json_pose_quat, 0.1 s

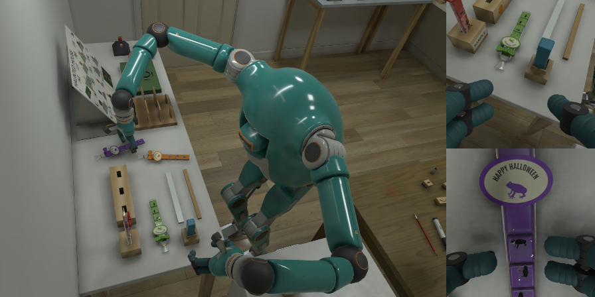R 514 -292 12, -2 -1 -100, 6 -100 0, 37, tips 0 -27 130, 12 26 130, -12 26 131. L 504 300 172, 9 -70 -71, -99 -13 0, 47, tips 0 33 145, 12 -32 147, -12 -32 146. Base. Camera 759 628 1040, -42 -53 -74, -85 51 11
{"right": {"position": [0.514, -0.292, 0.012], "rotation": [0.002, 1.000, 0.029, -0.008], "gripper": 0.037, "thumb": [0.000, -0.027, 0.130], "index": [0.012, 0.026, 0.130], "middle": [-0.012, 0.026, 0.131]}, "left": {"position": [0.504, 0.300, 0.172], "rotation": [0.252, 0.696, -0.608, 0.285], "gripper": 0.047, "thumb": [0.000, 0.033, 0.145], "index": [0.012, -0.032, 0.147], "middle": [-0.012, -0.032, 0.146]}, "base": [0.000, 0.000, 0.000]}

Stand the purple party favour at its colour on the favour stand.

{"right": {"position": [0.514, -0.292, 0.001], "rotation": [0.002, 1.000, 0.029, -0.006], "thumb": [0.000, -0.028, 0.131], "middle": [-0.012, 0.027, 0.131]}, "left": {"gripper": 0.048}}
